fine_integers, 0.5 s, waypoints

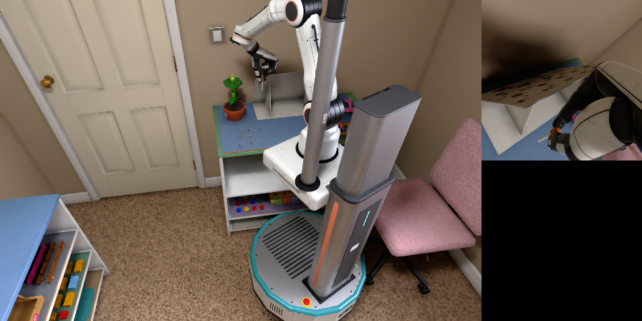R 616 -122 1039, -1 0 -100, 7 -100 0, 0, tips 21 51 177, 23 79 179, 9 64 91, -15 60 81, -31 59 74. Base. Camera -574 730 1766, 64 -37 -67, -53 -85 -4
61625,-12237,103871,31365,1098,-182,0,2076,5060,17704,2327,7873,17911,910,6362,9136,-1458,5954,8145,-3104,5904,7400,0,0,0

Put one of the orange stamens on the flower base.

72005,-6233,107894,30738,6600,-49,0,2155,5906,17433,2378,7032,17665,906,6325,9188,-1486,5994,8124,-3051,5897,7389,16,-2,1
